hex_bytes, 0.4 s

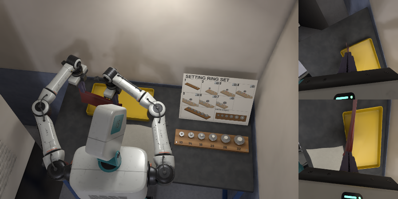R -219 1553 980, 0 100 0, 40 0 92, 3. L -419 1553 1067, 0 100 0, 40 0 92, 2. Base. Camera 1739, -1 84 54, 100 2 0

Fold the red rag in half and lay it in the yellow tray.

6588058087588126DAF5E62C70D80176080A6DFF6C800800800
